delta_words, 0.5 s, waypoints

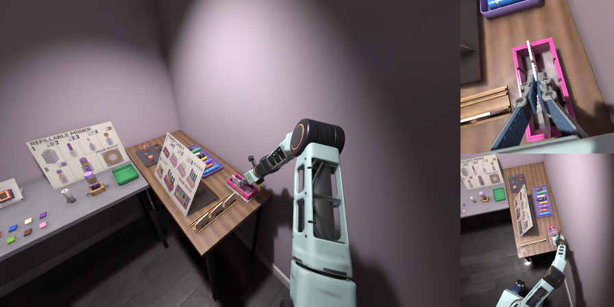R 67 694 697, -39 81 43, 74 0 68, 3. Base. Head -5 35. Camera 761, 0 58 82, 100 0 0

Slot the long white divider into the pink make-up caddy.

R down 10 tipaway 0 close 3
